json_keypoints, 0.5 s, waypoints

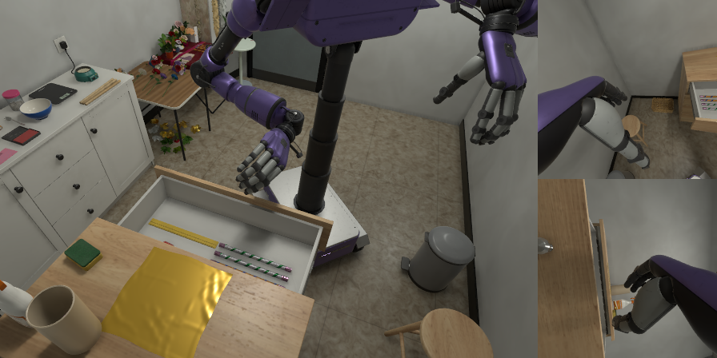R 327 -557 236, 8 -89 -46, 87 -16 47, 94, tips 26 22 218, 37 142 219, 7 142 219, -22 143 213, -48 147 191. L 601 38 564, -7 -23 -97, -98 18 2, 168, tips 26 19 216, 37 -182 218, 7 -183 219, -22 -184 213, -49 -181 180. Camera 1113 -851 1118, -63 31 -72, 41 91 4
{"right": {"points": [316.7, -450.9, 291.3, 277.2, -547.8, 209.4, 376.3, -566.4, 263.5], "thumb": [26.3, 21.5, 217.5], "index": [36.6, 142.0, 219.3], "middle": [7.2, 142.4, 219.5], "ring": [-21.8, 143.3, 213.0], "little": [-47.9, 146.8, 191.2]}, "left": {"points": [608.6, 65.6, 680.8, 508.1, 55.0, 566.6, 692.9, 20.7, 562.0], "thumb": [26.3, 18.5, 216.2], "index": [36.8, -182.5, 218.3], "middle": [7.0, -183.0, 219.2], "ring": [-21.9, -183.9, 212.8], "little": [-49.1, -180.8, 180.0]}}

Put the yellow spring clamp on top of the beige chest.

{"right": {"points": [333.9, -566.6, 311.8, 305.8, -627.3, 196.8, 362.7, -690.7, 273.6], "thumb": [26.3, 21.4, 217.5], "middle": [7.2, 142.5, 219.5], "ring": [-21.8, 143.5, 213.1], "little": [-47.8, 146.8, 191.2]}, "left": {"points": [608.6, 65.8, 680.8, 508.1, 55.3, 566.7, 692.9, 21.0, 562.0], "thumb": [26.2, 18.4, 216.2], "index": [36.9, -182.3, 218.3], "middle": [7.0, -182.9, 219.3]}}
